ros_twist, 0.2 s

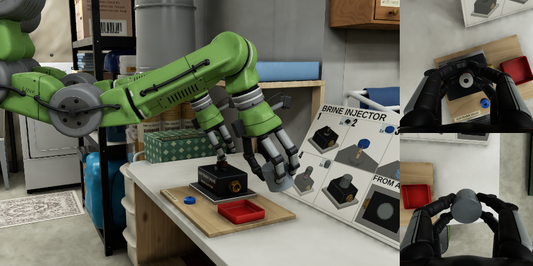R 554 -373 174, 35 -13 -93, 2 -99 14, 35, tips 19 -25 146, 18 25 146, -18 25 146, -18 -25 146. L 617 -35 133, 43 -13 -89, -29 -96 0, 0, tips 18 9 142, 18 -5 141, -18 -19 146, -18 19 146. Base. Camera 108 -1000 403, 40 90 -19, 91 -40 -1

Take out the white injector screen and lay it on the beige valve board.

right_twist: {linear: {x: 0.000, y: 0.000, z: 0.000}, angular: {x: 0.00, y: 0.00, z: 0.00}}
right_gripper: {position: 0.020}
right_thumb: {thumb_x: 0.000, thumb_y: 0.000, thumb_z: 0.000}
right_index: {index_x: 0.000, index_y: 0.000, index_z: 0.000}
right_middle: {middle_x: 0.000, middle_y: 0.000, middle_z: 0.000}
right_ring: {ring_x: 0.000, ring_y: 0.000, ring_z: 0.000}
left_twist: {linear: {x: 0.004, y: 0.000, z: 0.053}, angular: {x: 0.00, y: 0.00, z: 0.00}}
left_gripper: {position: 0.016}
left_thumb: {thumb_x: 0.000, thumb_y: 0.038, thumb_z: 0.019}
left_index: {index_x: 0.000, index_y: -0.061, index_z: 0.029}
left_middle: {middle_x: 0.000, middle_y: -0.066, middle_z: 0.031}
left_ring: {ring_x: 0.000, ring_y: 0.066, ring_z: 0.031}
cmd_vel: {linear: {x: 0.000, y: 0.000}, angular: {z: 0.00}}
